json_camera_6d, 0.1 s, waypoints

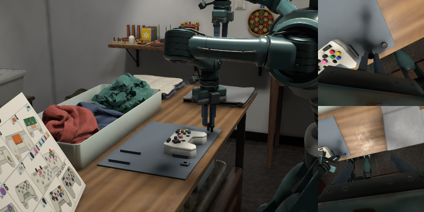R 240 -253 1707, 1 96 29, 37 -27 89, 110. L 171 55 1524, 0 96 29, 92 -12 38, 17. Base. Camera 1381, -1 -96 -29
{"right": {"position": [0.240, -0.253, 1.707], "rotation": [-0.929, -0.101, 0.357, 0.371, -0.269, 0.889], "gripper": 0.110}, "left": {"position": [0.171, 0.055, 1.524], "rotation": [-0.402, -0.265, 0.876, 0.916, -0.121, 0.383], "gripper": 0.017}, "base": [0.000, 0.000, 0.000]}

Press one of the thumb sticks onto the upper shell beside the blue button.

{"right": {"position": [0.240, -0.253, 1.707], "rotation": [-0.929, -0.101, 0.357, 0.371, -0.270, 0.889], "gripper": 0.110}, "left": {"position": [0.139, 0.039, 1.480], "rotation": [-0.403, -0.263, 0.877, 0.915, -0.121, 0.384], "gripper": 0.000}, "base": [0.000, 0.000, 0.000]}
